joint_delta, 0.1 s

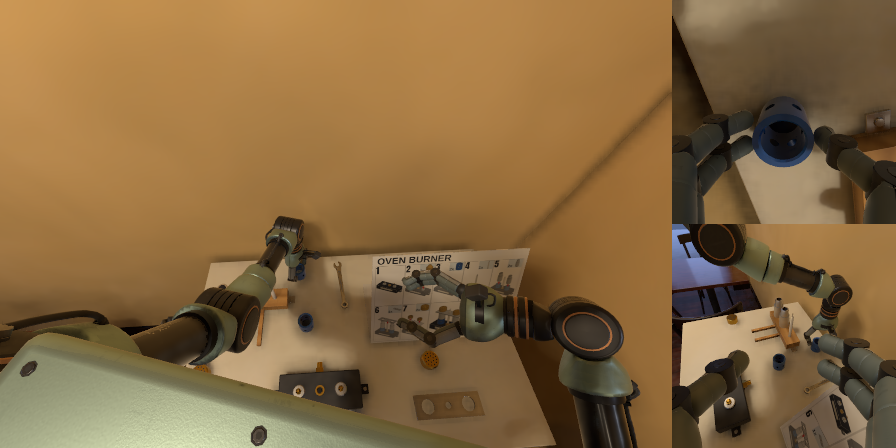R joints -15 22 136 78 -83 29, 333 -74 401, 12 88 -46, 99 -7 11, 56, tips 0 -37 146, 12 36 146, -12 35 147. L joints 25 0 47 -1 -72 0, 525 238 40, 0 1 -100, -100 0 0, 48, tips 0 33 146, 12 -32 146, -12 -32 146. Torso joints 930. Base. Head 12 53. Camera 126 16 884, 59 13 -80, 22 -98 0

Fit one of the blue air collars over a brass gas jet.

R500500500500500500501t500499500i500500500m500500500 L500500500500500500491t500495500i500505500m500505500 B500500500 E500500
